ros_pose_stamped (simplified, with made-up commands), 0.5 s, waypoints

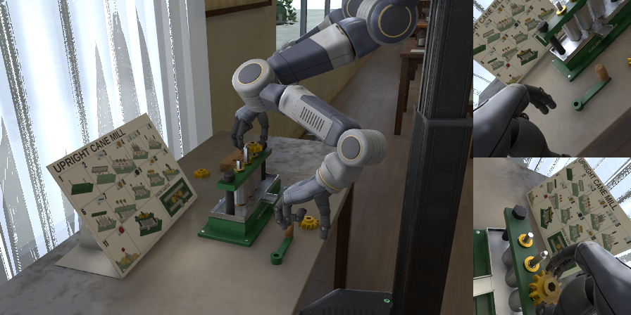R 390 49 191, 0 1 -100, 84 54 1, 46, tips 15 17 124, 24 77 125, 6 77 125, -10 43 55, -22 42 51. L 239 387 132, 1 0 -100, -91 42 0, 70, tips 15 -4 125, 24 -89 125, 6 -89 126, -10 -40 66, -22 -39 60. Base. Camera 241 1200 622, 15 -91 -37, -99 -15 -3
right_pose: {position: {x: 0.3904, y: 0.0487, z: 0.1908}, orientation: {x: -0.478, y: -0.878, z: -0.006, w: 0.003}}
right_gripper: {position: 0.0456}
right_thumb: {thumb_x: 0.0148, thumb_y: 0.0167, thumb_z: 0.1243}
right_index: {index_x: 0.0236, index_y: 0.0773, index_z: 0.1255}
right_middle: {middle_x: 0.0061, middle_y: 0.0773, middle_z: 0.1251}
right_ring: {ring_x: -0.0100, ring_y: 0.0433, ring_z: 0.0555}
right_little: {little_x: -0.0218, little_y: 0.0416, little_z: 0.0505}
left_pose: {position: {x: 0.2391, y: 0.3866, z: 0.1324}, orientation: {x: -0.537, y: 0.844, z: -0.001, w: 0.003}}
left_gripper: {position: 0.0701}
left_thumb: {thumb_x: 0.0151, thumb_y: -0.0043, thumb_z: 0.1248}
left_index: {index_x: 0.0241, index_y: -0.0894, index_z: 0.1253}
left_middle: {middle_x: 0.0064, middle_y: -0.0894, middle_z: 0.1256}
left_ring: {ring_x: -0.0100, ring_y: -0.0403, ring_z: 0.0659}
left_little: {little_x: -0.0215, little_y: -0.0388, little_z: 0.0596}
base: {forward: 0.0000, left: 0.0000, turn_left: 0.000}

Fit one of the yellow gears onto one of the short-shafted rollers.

right_pose: {position: {x: 0.3904, y: 0.0489, z: 0.1741}, orientation: {x: -0.494, y: -0.869, z: -0.007, w: 0.001}}
right_gripper: {position: 0.0466}
right_thumb: {thumb_x: 0.0147, thumb_y: 0.0148, thumb_z: 0.1244}
right_index: {index_x: 0.0237, index_y: 0.0789, index_z: 0.1254}
right_middle: {middle_x: 0.0061, middle_y: 0.0789, middle_z: 0.1251}
right_ring: {ring_x: -0.0101, ring_y: 0.0436, ring_z: 0.0553}
right_little: {little_x: -0.0215, little_y: 0.0416, little_z: 0.0506}
left_pose: {position: {x: 0.2390, y: 0.3868, z: 0.1323}, orientation: {x: -0.537, y: 0.844, z: 0.000, w: 0.004}}
left_gripper: {position: 0.0696}
left_thumb: {thumb_x: 0.0152, thumb_y: -0.0044, thumb_z: 0.1249}
left_index: {index_x: 0.0241, index_y: -0.0891, index_z: 0.1259}
left_middle: {middle_x: 0.0064, middle_y: -0.0896, middle_z: 0.1256}
left_ring: {ring_x: -0.0100, ring_y: -0.0405, ring_z: 0.0659}
left_little: {little_x: -0.0212, little_y: -0.0388, little_z: 0.0592}
base: {forward: -0.0001, left: 0.0001, turn_left: 0.000}
